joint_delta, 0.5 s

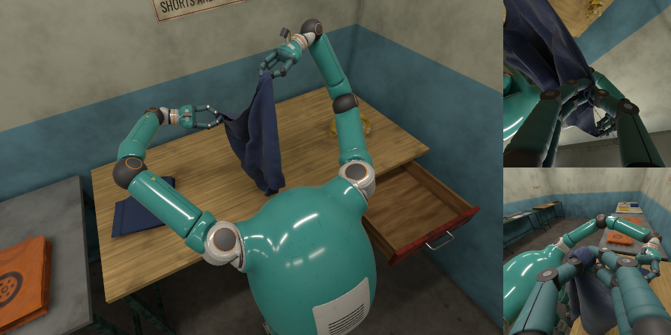R joints 105 56 -14 80 144 -89 65, 379 -86 1413, -33 91 -25, 94 34 -1, 0, tips 0 -2 143, 12 7 148, -12 -1 145. L joints 130 62 -112 72 20 76 -45, 524 51 1216, -26 -94 -21, 71 -34 61, 0, tips 0 8 146, 12 -4 148, -12 -4 147. Torso joints 441. Base. Camera -338 269 1871, 63 -24 -73, -43 -90 -8

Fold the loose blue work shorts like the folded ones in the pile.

R446573518582475535537500t500518489i500480490m500485491 L512487537478489358425500t500474484i500522488m500519490 B500500500
